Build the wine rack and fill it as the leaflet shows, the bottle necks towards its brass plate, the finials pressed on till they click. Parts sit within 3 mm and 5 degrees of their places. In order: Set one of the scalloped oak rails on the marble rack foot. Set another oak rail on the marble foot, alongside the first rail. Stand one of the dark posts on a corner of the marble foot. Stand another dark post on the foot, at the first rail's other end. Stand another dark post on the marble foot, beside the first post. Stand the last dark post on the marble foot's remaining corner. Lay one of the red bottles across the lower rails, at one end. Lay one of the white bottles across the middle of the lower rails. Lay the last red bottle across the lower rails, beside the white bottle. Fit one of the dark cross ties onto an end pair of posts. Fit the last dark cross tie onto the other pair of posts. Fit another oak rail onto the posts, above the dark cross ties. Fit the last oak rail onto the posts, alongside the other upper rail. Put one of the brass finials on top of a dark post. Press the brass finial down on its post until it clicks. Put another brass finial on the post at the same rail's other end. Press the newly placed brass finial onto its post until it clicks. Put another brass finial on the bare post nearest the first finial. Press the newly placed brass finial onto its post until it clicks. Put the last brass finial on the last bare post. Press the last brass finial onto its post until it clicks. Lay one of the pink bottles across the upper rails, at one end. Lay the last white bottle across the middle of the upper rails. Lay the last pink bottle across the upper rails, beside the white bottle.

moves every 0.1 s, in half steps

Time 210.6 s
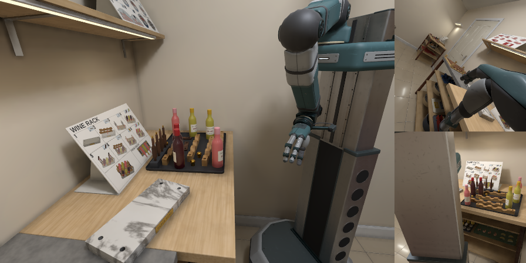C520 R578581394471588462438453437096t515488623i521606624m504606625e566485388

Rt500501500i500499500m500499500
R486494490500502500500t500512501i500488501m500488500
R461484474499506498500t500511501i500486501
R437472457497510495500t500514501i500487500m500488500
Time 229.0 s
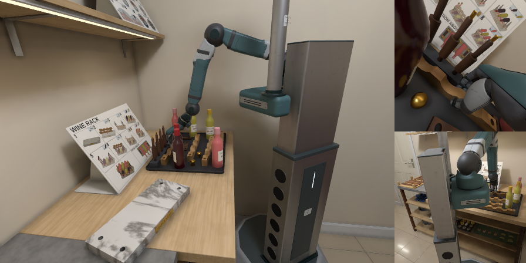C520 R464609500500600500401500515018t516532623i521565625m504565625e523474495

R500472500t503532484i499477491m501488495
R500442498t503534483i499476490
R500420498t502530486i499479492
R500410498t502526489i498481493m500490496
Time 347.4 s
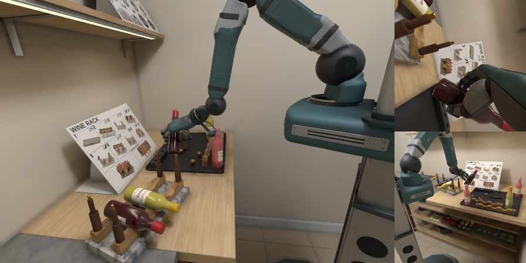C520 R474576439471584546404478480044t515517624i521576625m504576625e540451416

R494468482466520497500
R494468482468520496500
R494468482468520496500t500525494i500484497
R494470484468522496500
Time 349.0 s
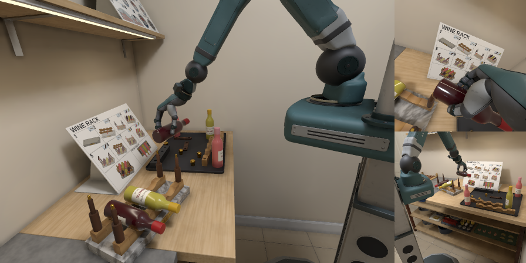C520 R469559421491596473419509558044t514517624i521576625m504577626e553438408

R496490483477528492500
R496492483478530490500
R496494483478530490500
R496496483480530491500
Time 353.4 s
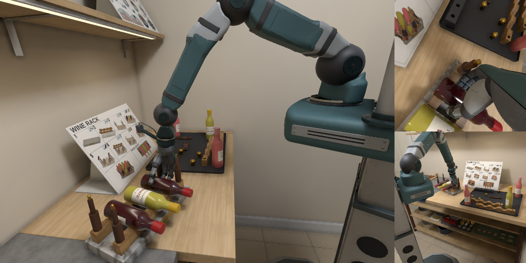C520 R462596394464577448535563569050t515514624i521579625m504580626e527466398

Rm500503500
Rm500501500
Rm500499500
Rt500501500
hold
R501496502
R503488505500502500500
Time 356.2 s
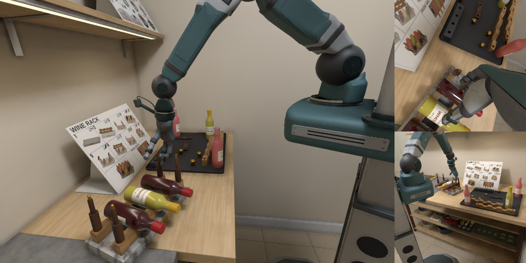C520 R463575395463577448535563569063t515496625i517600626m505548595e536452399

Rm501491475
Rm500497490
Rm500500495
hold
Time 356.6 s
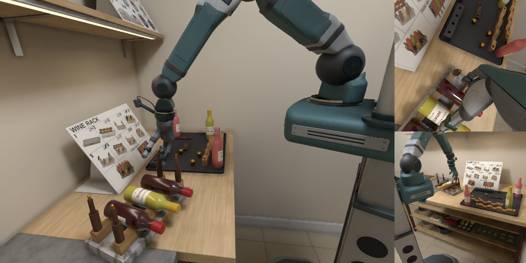C520 R463575395463577448535563569070t515488623i515603625m506543576e536452399

hold
hold
hold
R500472502t500517502i499488501
R501444511t500518502i499487501
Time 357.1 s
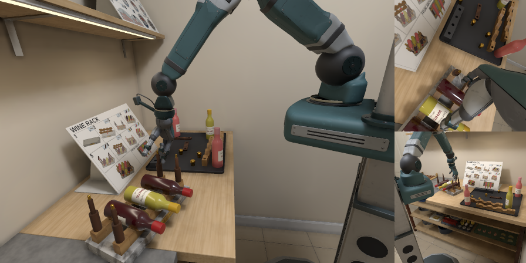C520 R463571395463577448535563569059t515496624i515596626m506544575e537451399

R507436539500500506500t500516501i500488500
R511450569503500511500t500512500i500491499
R511478592505498514500t500512500i500490500
R513506602506498516500t500513500i500488500
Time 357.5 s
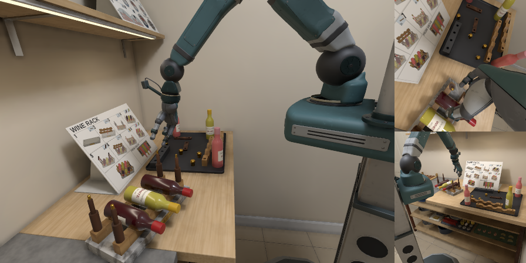C520 R465563411457575450530564571035t515513625i515582625m506544575e544444404

R514522605508498517500t500501500i500499500
R514524607509498515500t501509499i501490499m500500498
R513524609511498515500t500502500i500495500m500500499
R515526609511498515500
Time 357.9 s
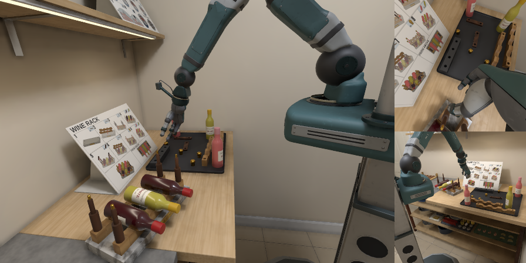C520 R467568433450573454521562576024t515520624i515574625m506544573e545445414

R515526609513498514500t501507499i501492499
R515524609515498512500t502521495i503479495m500500498
R515524609515498512500t500506499i500494499m500500501
R515524609517498513500t499493501i498508501
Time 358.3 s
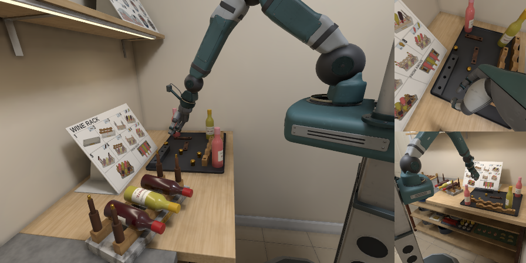C520 R470573455444573461515555582007t516531622i517562623m506544573e545449424

R515524609518498511500i498513503
R515524609518498509500
R515524609520498509500
R515524609521496507500
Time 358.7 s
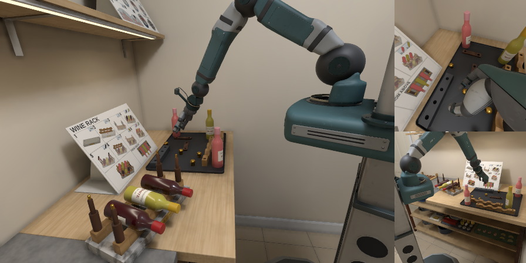C520 R473578477441574470510544589023t515520624i515573626m506544574e546455435

R515524609521496505500
R516524607523496506500
R516524607524496504500
R516522607524496502500
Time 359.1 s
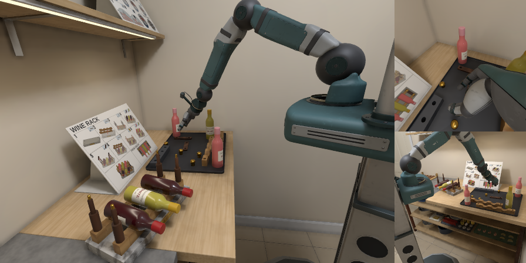C520 R475583499439577480505529595023t515520624i515573626m506544574e547464446

R515522609524496502500
R516524607524496502500
R514524607525496500500
R514526605525496498500
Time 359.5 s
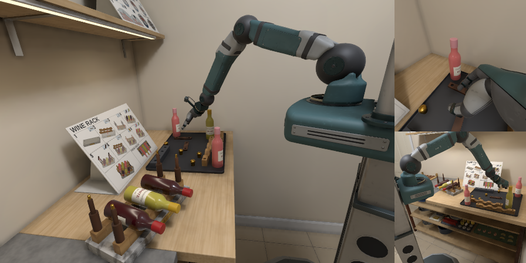C520 R478588522440580491502512599023t515520624i515573626m506544574e549475455

R512536596523496498500
R512546582521496499500
R507550551515498500500
R504546524
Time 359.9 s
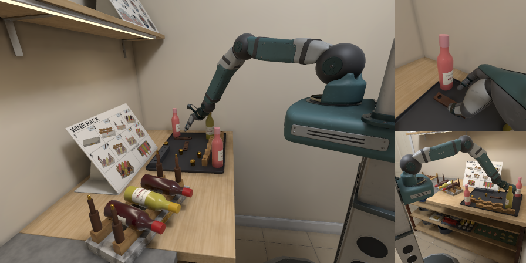C520 R480598536441581499499500600023t515520624i515573626m506544574e550489462

R502530507
hold
hold
hold
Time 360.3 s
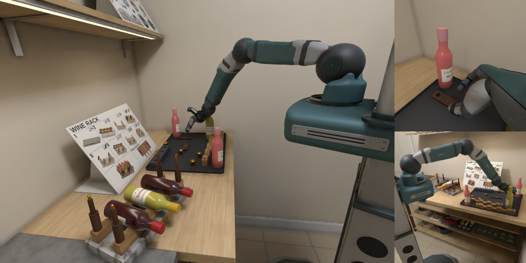C520 R480600537441581500500500600023t515520624i515573626m506544574e550493463

R500526500
R498550501
R498556501
R500542502
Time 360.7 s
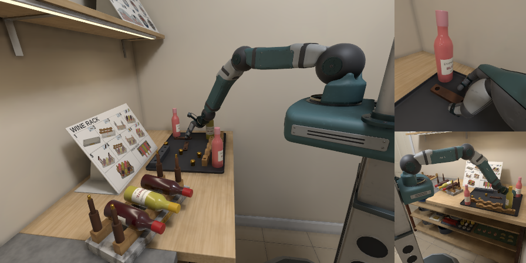C520 R480609537441581500500500600023t515520624i515573626m506544574e549500464

R502524499
hold
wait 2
R500502502
hold
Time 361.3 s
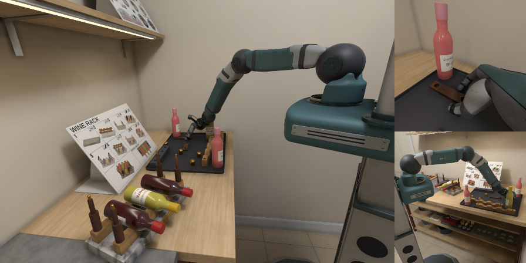C520 R480611537441581500500500600023t515520624i515573626m506544574e549503464

hold
R500504500t500506500i500493500
Rt500512500i500488500
Rt500512500
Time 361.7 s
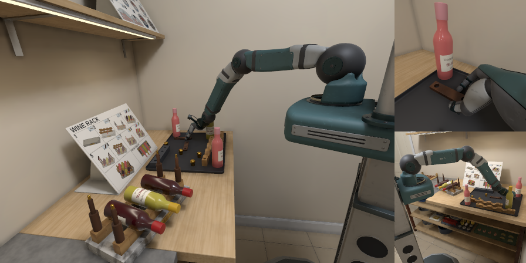C520 R480611537441581500500500600013t516527624i515566626m506544574e549503464

R500504500t500503500i500495499
Rt500507498i501491497m500500497
Rt500512496i502487495
Rm500500497
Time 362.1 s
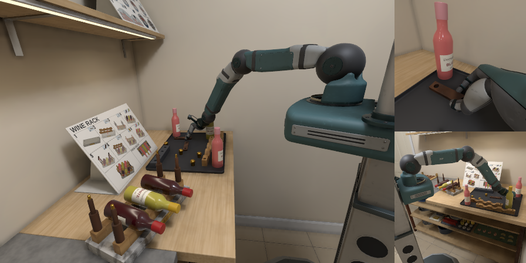C520 R480611537441581500500500600010t516529624i516563625m506544572e549503464

R500502500t500513497i502488497m500500497
Rt500512497m500500497
Rm500500497
hold
R500498500m500500497
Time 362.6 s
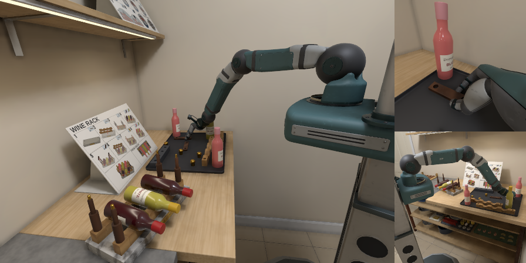C520 R480611537441581500500500600009t516529624i516563626m506544568e549503464

R500482500
R500458502t500510498i501489497m500500497
R498440508t501506499i500493498m500500497
R497440512t501505499i500495498m500501498
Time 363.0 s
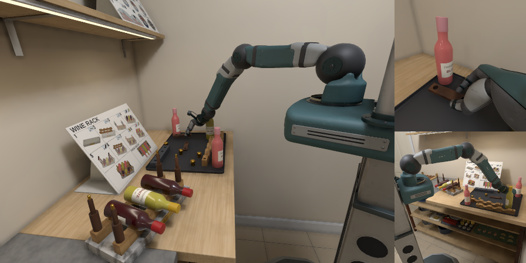C520 R480604537441581500500500600010t515529624i516563626m506544565e549497463

R496478517500500498500
R495522519m500500501
R497544514i501494499
R499540506
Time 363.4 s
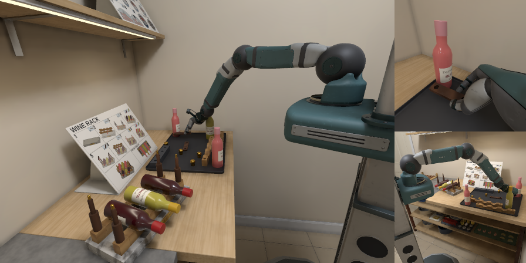C520 R479605541442581500500500600011t515529624i515564625m506544564e550500464

R500522502
hold
hold
hold
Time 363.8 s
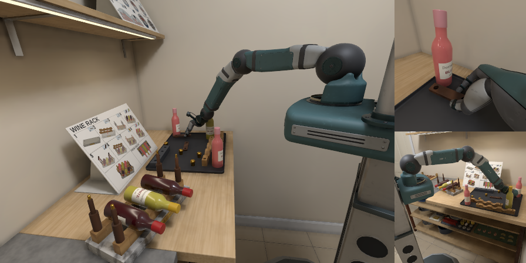C520 R479608541442581500500500600010t515529624i516564626m506544565e549503464

R500510500
R500520500500500498500
R498520501501492490500
R495508503501484480500
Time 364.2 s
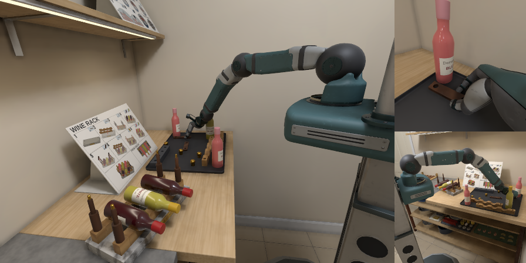C520 R478611541446584498496500600010t516529624i516564626m506544565e549506464

R495500503503478472500
R496500501504474470500
R496498501505474472500
R496500499507472473500
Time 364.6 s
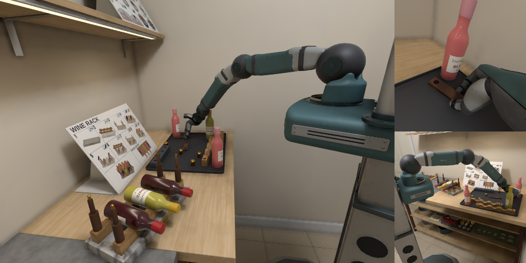C520 R478611541465593493478499597010t516529624i516564626m506544565e549508464

R496500499506472475500
R496500499508470475500
R494500500510470478500
R494500499510470478500
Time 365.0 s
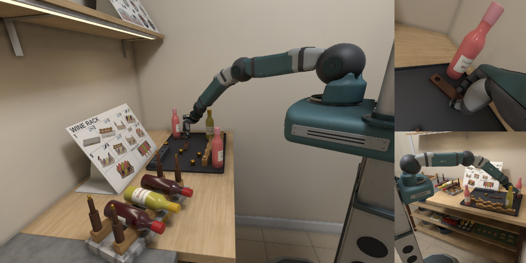C520 R478611541484598493457499590010t517529624i516564626m506544565e548511463

R494500499512470478500
R496500499513468481500
R497500497513468481500
R497500497513470483500
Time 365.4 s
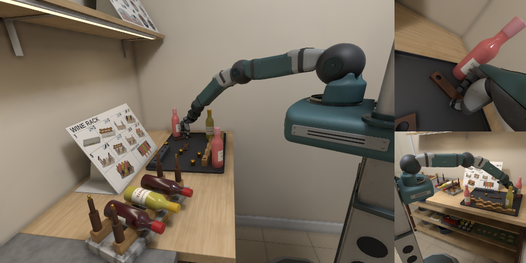C520 R478611541499600500437500578010t516529624i516564626m506544565e548513463

R497500497515470483500
R497502497517468484500
R497502497517468484500
R497502495518470486500
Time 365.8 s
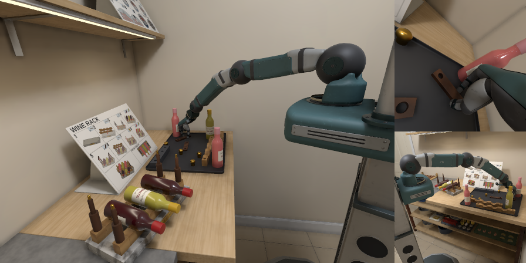C520 R478611541510599513421500561010t516529624i516564626m506544565e547513462

R497502495520470487500t500507498i501492498
R500502494520470487500t500509498i501491498m500501499
R500504494522470487500t500510497i501490497
R499504496523472489500t500511497i501488496
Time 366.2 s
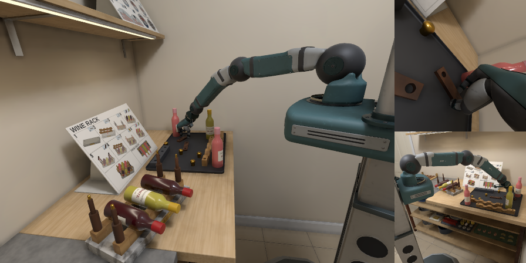C520 R477611541514594531409499542010t516529624i515564625m506545564e546510461

R499504496523472489500t500509498i501490497m500500499
R501504496525472490500t501511497i502489497
R501504496527474492500t501512497i502488497
R503504495529476493500
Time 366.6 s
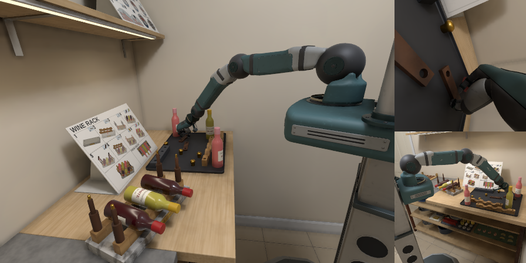C520 R477611540512586550403500524010t516529624i515563625m506545563e545507460

R503504495531476493500i502488496
R501506494532478496500t501510497i502489496
R501506496534480496500t501512497i502487496
R501506496534482496500
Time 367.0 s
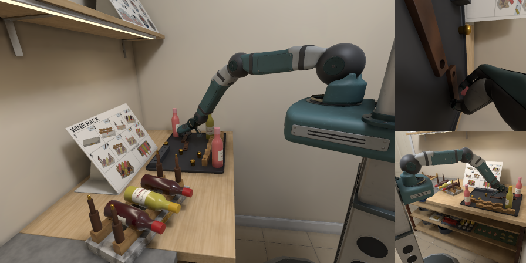C520 R478611540505571570400500508010t516529624i516563625m506545563e544506460

R501506496532484498500i501488497
R503504497527488499500
R502502499516494500500t500508498i501492498
R500500500506498500500t501509497i502490497
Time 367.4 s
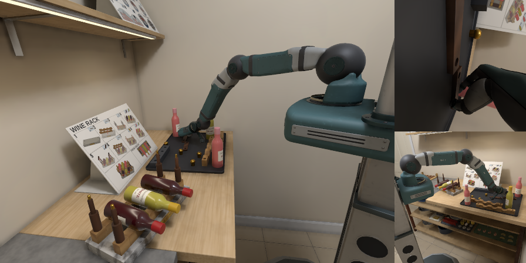C520 R478611540500559581400500500010t516529624i515564626m506545563e544508460

R500500500t500505499i501494499
Rt500505499i501495499m500500501
R500496500
R500470500m500500502
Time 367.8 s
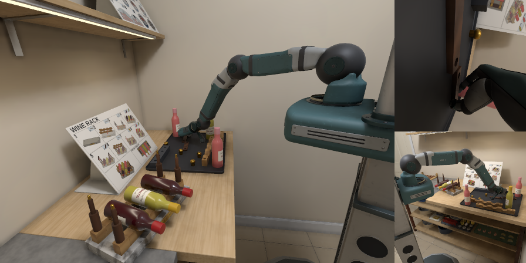C520 R478611540500559581400500500010t516529624i516564626m506545564e544508459

R498442493500500500500
R494424467500496500500i500494498
R491424440500492500500
R486434420498490500500t501507498i501493498
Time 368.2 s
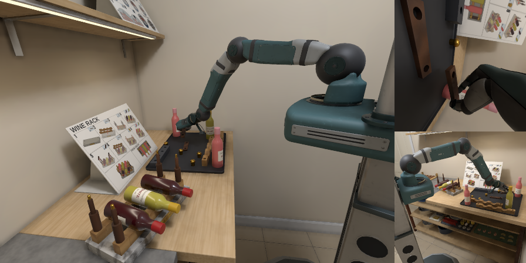C520 R476596531497559581400500496010t515529624i515564625m506545565e543492457

R483448407498488500500t501509498i501492498m500500499
R482456400498486500500t501510497i501490497
R480456400498486500500t501511497i502489497m500500498
R480456400498486500500t501512496i502488496
